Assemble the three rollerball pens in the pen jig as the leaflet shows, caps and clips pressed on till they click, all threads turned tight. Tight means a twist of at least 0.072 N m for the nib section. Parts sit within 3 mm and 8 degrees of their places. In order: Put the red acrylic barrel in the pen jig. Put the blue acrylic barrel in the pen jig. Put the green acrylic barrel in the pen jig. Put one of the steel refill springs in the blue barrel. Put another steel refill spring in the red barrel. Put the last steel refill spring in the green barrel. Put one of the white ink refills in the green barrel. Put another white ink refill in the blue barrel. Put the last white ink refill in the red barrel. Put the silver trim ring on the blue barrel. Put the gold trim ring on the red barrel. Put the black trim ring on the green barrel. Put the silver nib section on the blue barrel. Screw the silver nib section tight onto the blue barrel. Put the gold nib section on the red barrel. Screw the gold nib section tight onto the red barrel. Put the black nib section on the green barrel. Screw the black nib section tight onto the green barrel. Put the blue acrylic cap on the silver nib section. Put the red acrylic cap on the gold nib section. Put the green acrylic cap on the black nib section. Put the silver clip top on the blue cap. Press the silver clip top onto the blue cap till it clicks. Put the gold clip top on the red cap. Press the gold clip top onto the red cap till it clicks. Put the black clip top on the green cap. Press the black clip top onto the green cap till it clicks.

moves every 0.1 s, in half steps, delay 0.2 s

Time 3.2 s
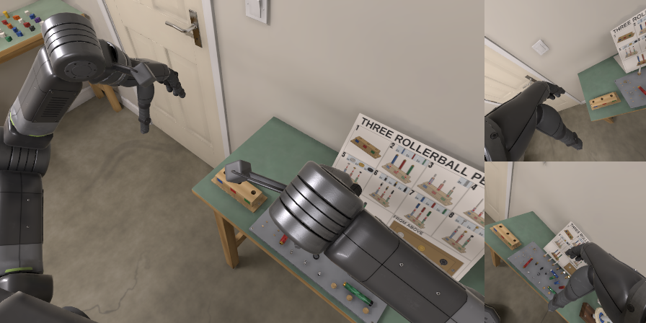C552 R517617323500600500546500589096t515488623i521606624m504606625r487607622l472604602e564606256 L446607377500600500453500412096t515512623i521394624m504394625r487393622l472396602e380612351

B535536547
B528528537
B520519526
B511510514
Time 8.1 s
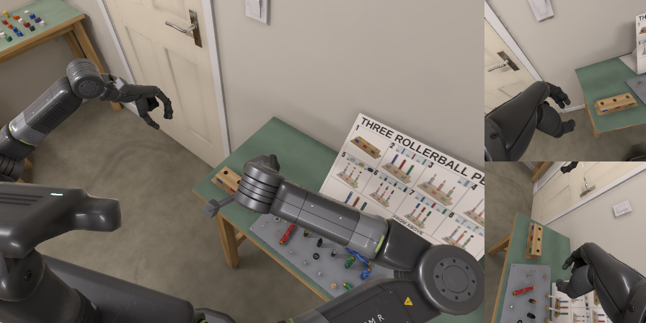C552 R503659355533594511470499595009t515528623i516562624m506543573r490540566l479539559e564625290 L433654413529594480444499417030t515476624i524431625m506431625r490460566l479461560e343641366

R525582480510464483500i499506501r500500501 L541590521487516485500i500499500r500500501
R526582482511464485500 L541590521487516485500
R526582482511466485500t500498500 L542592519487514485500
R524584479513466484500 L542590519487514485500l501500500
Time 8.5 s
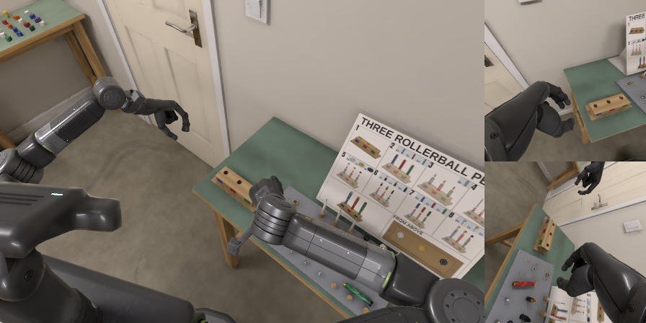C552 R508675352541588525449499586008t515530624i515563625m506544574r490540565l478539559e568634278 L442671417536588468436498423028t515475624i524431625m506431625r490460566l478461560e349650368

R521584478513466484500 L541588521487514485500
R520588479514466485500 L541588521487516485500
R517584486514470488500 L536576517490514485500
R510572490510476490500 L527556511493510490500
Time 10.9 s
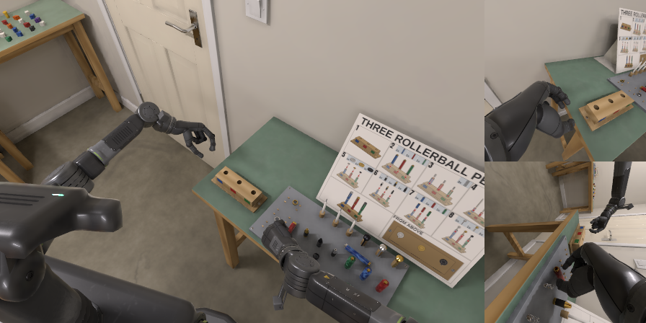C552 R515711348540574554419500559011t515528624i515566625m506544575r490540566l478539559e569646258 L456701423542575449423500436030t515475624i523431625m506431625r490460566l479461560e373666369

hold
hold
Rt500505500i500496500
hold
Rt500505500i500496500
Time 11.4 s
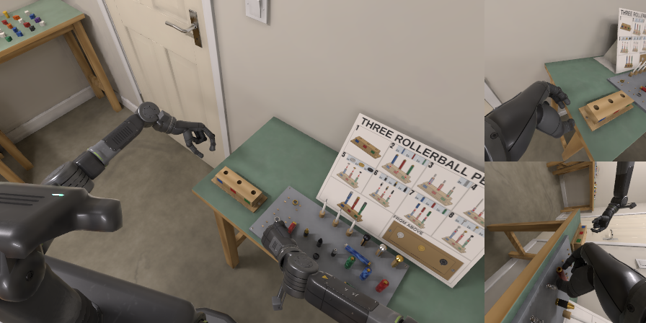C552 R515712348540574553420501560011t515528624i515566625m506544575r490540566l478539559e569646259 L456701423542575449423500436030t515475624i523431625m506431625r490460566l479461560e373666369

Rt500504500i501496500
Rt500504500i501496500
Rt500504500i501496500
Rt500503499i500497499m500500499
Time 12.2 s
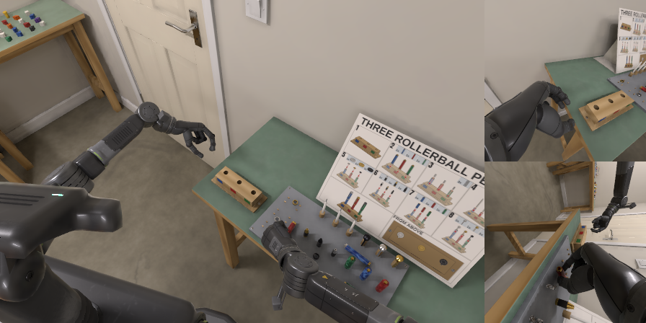C552 R515712348540574553420501560002t515534624i516560625m506544573r490540566l479539559e569646259 L456701423542575449423500436030t515475624i523431625m506431625r490460566l479461560e373666369

Rm500500497r500500497l501500498
Rm500500497l500500498
Rm500500497r500500497l500500498
R497492499
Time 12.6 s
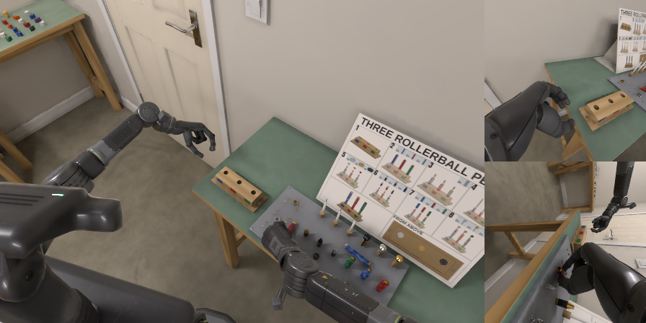C552 R515712348540574553420501560001t515535624i516559625m506544569r490540561l479540555e569646259 L456701423542575449423500436030t515475624i523431625m506431625r490460566l479461560e373666369

R497478499m500500497r500501497l500501498
R499464498
R499458498m500500497r500501498l500501498
R499456498
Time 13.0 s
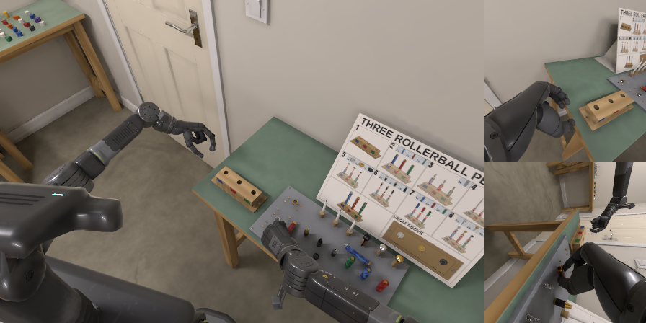C552 R515710348540574553420501560001t515535624i516559625m506544566r490541558l479540553e569646259 L456701423542575449423500436030t515475624i523431625m506431625r490460566l479461560e373666369

R498454501497502502500
R496452505493508507500m500501498r500501499l500501499
R493452512487516513500e503482522
R489454520482520520500
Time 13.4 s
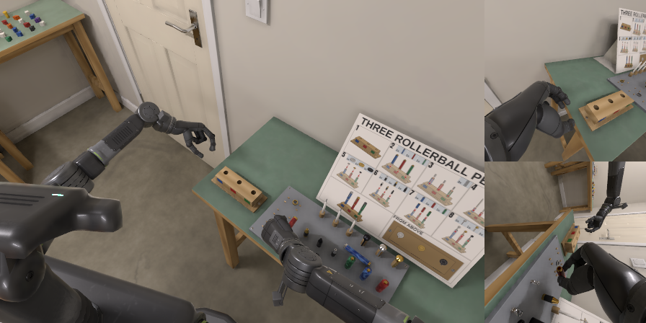C552 R515702348540575552420501560001t515535624i516559625m506544564r490541557l478541552e569643257 L456701423542575449423500436030t515475624i523431625m506431625r490460566l479461560e373666369

R485460527479522522500r499501499
R479468534478522525500
R474476537478524525500
R475480541478524525500
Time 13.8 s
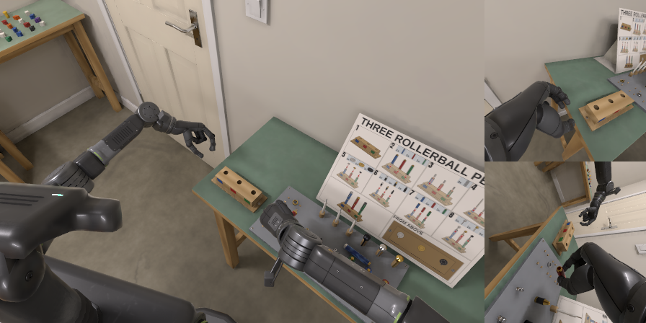C552 R513694352535586537429499570002t515535624i516559625m506545562r490542556l478542551e569640263 L456701423542575449423500436030t515475624i523431625m506431625r490460566l479461560e373666369

R475482541478524525500
R476482543479524526500
R475484541481524525500
R475484541482524527500
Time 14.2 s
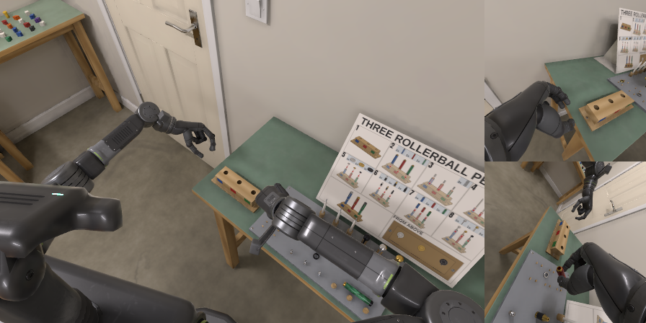C552 R508691359525595519441499581002t515535624i516559625m506545562r490543556l478542551e568639276 L456701423542575449423500436030t515475624i523431625m506431625r490460566l479461560e373666369

R475484541486524529500
R477484540489524530500e489498537
R477486540490524531500e488498535
R477484540490524531500
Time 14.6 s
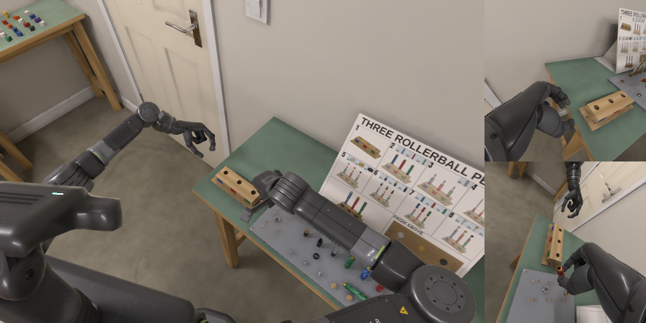C552 R503689367508600505455499589002t515535624i516559625m506545562r490543556l478542551e566639286 L456701423543575449423500436030t515475624i523431625m506431625r490460566l479461560e373666369

R478486539490524531500
R478486539490524531500
R478488539490524531500
R477486537493524532500
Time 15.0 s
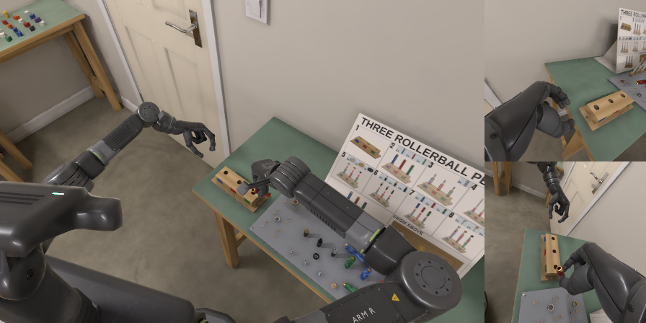C552 R498686375488599498470499595002t515535624i516559625m506545562r490543556l478542551e563639292 L456701423543575449423500436030t515475624i523431625m506431625r490460566l479461560e372666369

R477488537495524532500
R479488536498524533500
R479488536501524533500
R478488535501524533500
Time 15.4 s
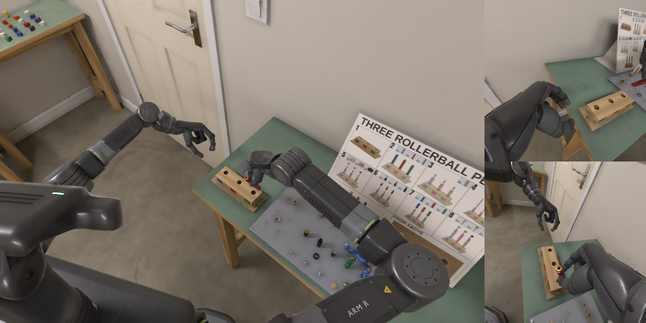C552 R493684382466594496486499599002t515535624i516559625m506545562r490543556l478542551e561642297 L456701423543575449423500436030t515475624i523431625m506431625r490460566l479461560e372666369

R478488535501524533500
R478494535501524533500
R480504528501522533500
R484514523501522533500
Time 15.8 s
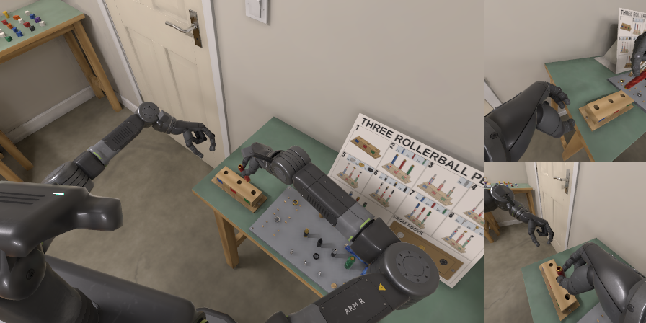C552 R488682390446584503502498600002t515535624i516559625m506545562r490543556l478542551e560646299 L456701423542575449423500436030t515475624i523431625m506431625r490460566l479461560e372666369

R489526515503522529500e495530493
R491532508503518522500e497528492
R497532502501512516500
R499528498501506509500
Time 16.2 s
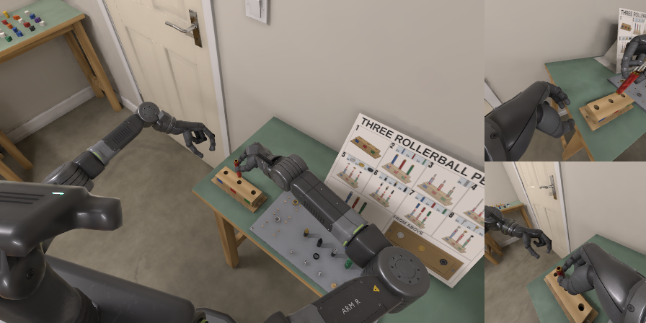C552 R485685395431571513517499599002t515535624i516559625m506545562r490543556l478542551e558652299 L456701423543575449423500436030t515475624i523431625m506431625r490460566l479461560e372666369

R499524498
R499520498
hold
hold
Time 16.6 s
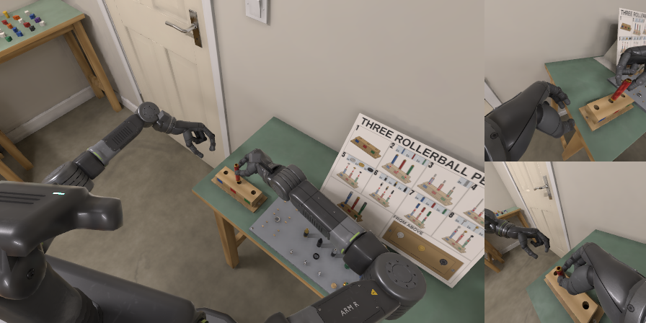C552 R484691395428567516521500598002t515535624i516559625m506545562r490543556l478542551e558656297 L456701423543575449423500436030t515475624i523431625m506431625r490460566l479461560e372666369

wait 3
R499498498
hold
hold
R502502496501502502500
R505506497
R505508497
R502506499501500502500
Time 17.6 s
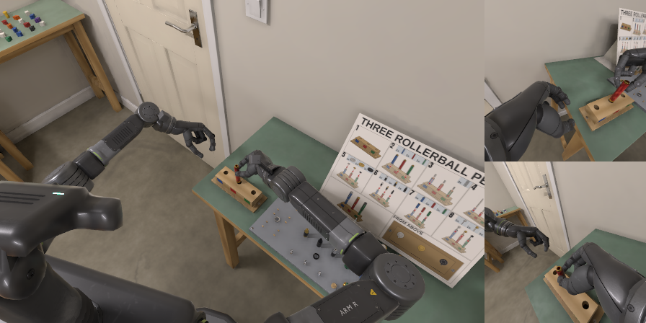C552 R485692395428567516521500598002t515535624i516559625m506545562r490543556l478542551e558657297 L456701423543575449423500436030t515475624i523431625m506431625r490460566l479461560e372666369

R499508498
R499508498
R498506497
hold
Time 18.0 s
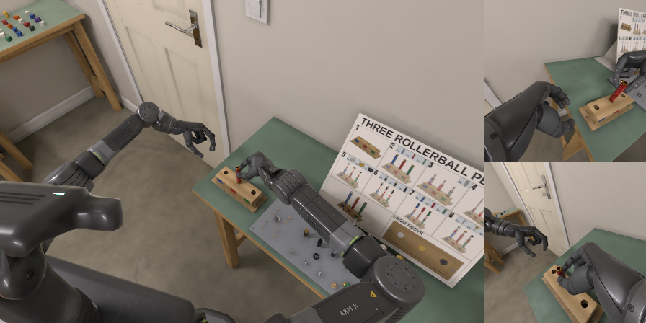C552 R485694395427566517522499598002t515535624i516559625m506545562r490543556l478542551e558658296 L456701423543575449423500436030t515475624i523431625m506431625r490460566l479461560e372666369

hold
R499496498
hold
R499502498
R499510498
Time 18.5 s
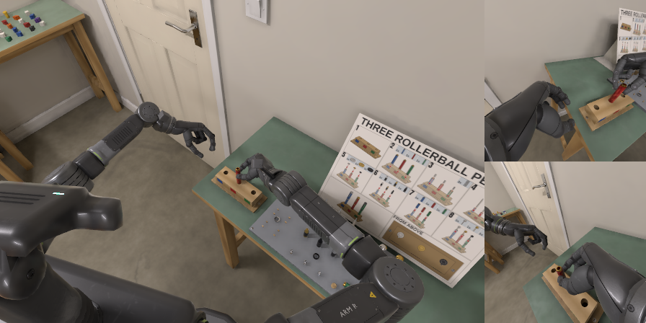C552 R485695395427566517522499598002t515535624i516559625m506545562r490543556l478542551e558658296 L456701423543575449423500436030t515475624i523431625m506431625r490460566l479461560e372666369

R499520498
R499526498
R499530498
R499522498t499508498i501493498r500501500
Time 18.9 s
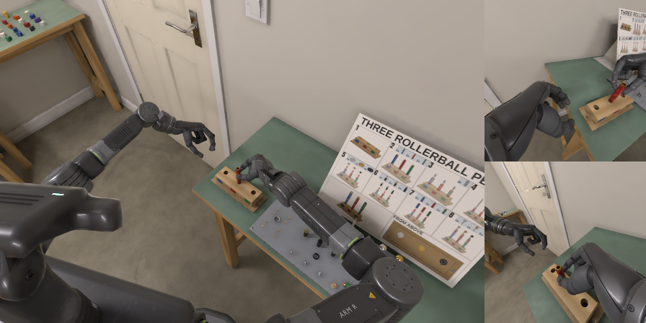C552 R485696395427566517522499598001t517535624i516559625m506545562r490543556l478542551e557659296 L456701423543575449423500436030t515475624i523431625m506431625r490460566l479461560e372666369

R499510498t500504499
Rt499494502i499504502m500499512r500498510l501497509
Rt499498502i500501502
Rt499499502i500500502
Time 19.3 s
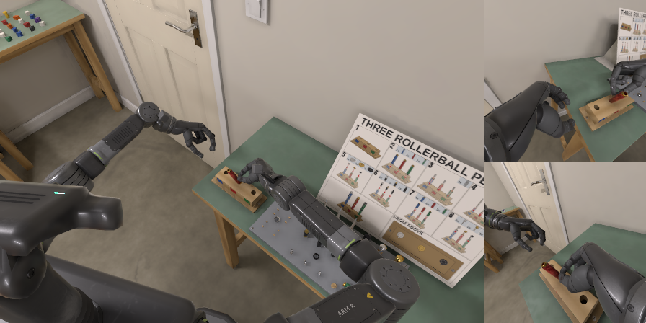C552 R485701395427566517522499598000t516541622i517553624m506545562r490543556l478542551e557661296 L456701423543575449423500436030t515475624i523431625m506431625r490460566l479461560e372666369

Rt500502501i501496500
Rt500504500i500495499
Rt500504499i500495499
Rt501508497i501492497m500500498r500500498l500501498
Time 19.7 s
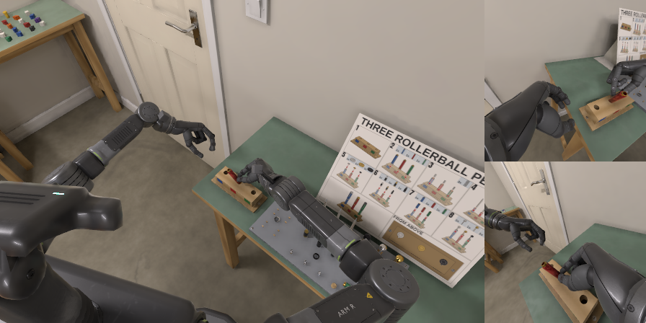C552 R485701395427566517522499598000t515539625i517553626m506544574r490541566l479539560e557661296 L456701423543575449423500436030t515475624i523431625m506431625r490460566l479461560e372666369

Rm500500497r500500497l501500497
Rt501505498i501495498r500500498l501500498
R501498497t500497500i499504500m500499500r501500500l501500500
R503496498t500489500i499512500m500500502r500500502l500500502
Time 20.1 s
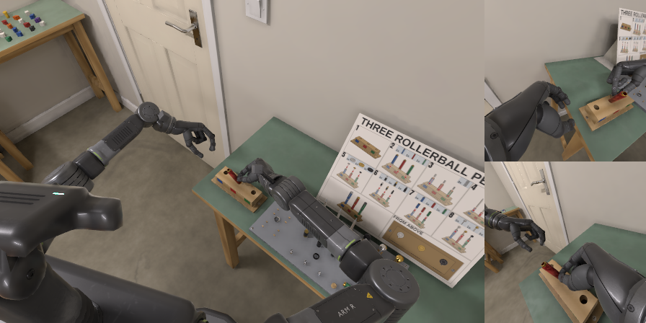C552 R485701395427566517522499598000t515541624i517551625m506544572r490541563l479539558e557661296 L456701423543575449423500436030t515475624i523431625m506431625r490460566l479461560e372666369

Rt500486500i498515500m500500503
R501494497501500497500i499512500r500500502
R496490498500500493500
R489482498500500486500
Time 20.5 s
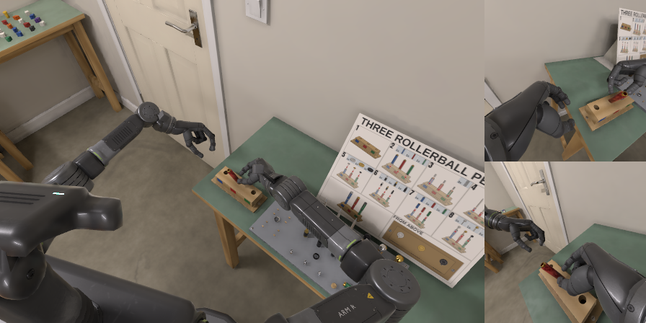C552 R486700395427566517522499598008t515530624i515563625m506544574r490541565l479539559e557661296 L456701423543575449423500436030t515475624i523431625m506431625r490460566l479461560e372666369

R484476499499498477500
R482474498500498471500
R481472501498498470500
R478478500499500474500
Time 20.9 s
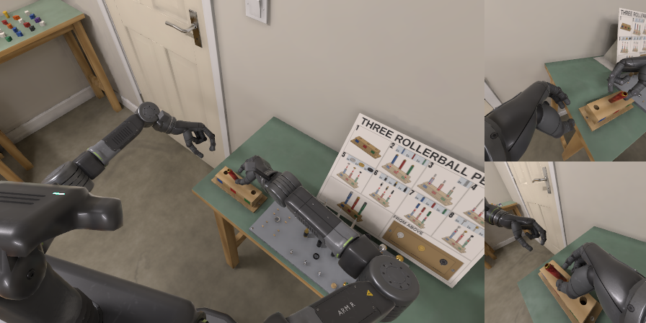C552 R484698395435574516521497598014t515526624i515567625m506544574r490541566l479539559e556660298 L456701423543575449423500436030t515475624i523431625m506431625r490460566l479461560e372666369

R478482500501500480500
R480494499501500487500
R481498501
R487502502499500498500
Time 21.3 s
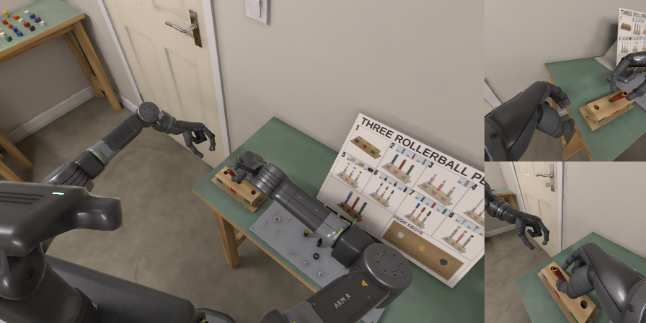C552 R481694395447583516520494598014t515526624i515567625m506544574r490541566l479539559e554657303 L456701423543575449423500436030t515475624i523431625m506431625r490460566l479461560e372666369

hold
R499500498
hold
hold
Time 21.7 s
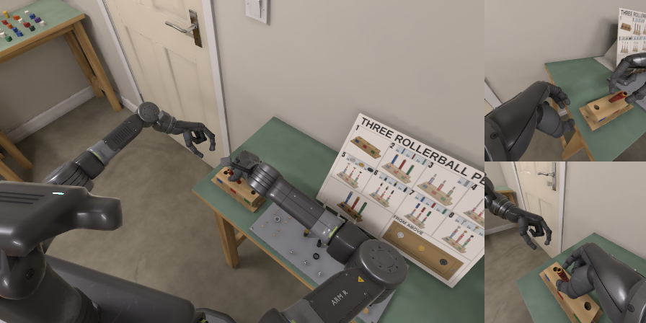C552 R479695395448584516520494598014t515526624i515567625m506544574r490541566l479539559e553658305 L456701423543575449423500436030t515475624i523431625m506431625r490460566l479461560e372666369

R499498498
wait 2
Rt500504500i500496500
hold
Rt500504500i500496500
Rt500504500i500496500
Ri500496500
Rt500503500i500496500
